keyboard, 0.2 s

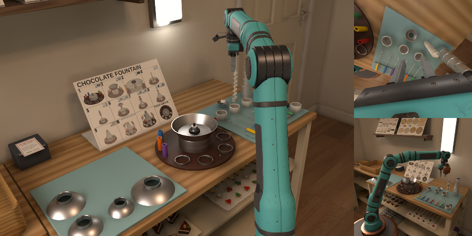R 235 511 1434, 0 100 -1, 15 1 99, 40. Camera 729, -3 47 88, 100 5 0

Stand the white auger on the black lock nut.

> d12 f3 w35
